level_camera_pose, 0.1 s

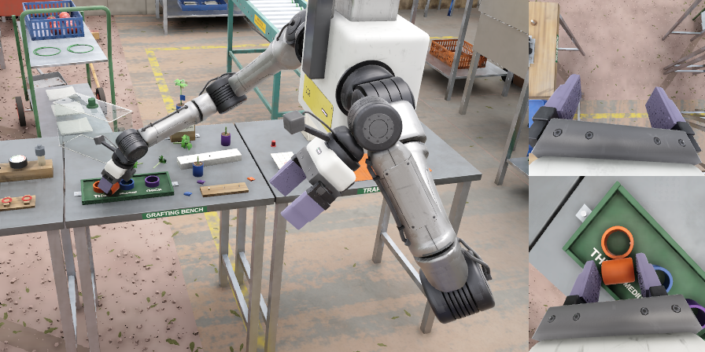R -425 973 1567, -47 86 17, 34 0 94, 52. L 64 493 767, -68 71 -16, -15 7 99, 94. Camera 1020, 3 51 86, 100 -5 0
R394743642453586517534500594052 L516623442432571484485507599094

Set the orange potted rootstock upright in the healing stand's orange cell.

L516623442432571485485507599094
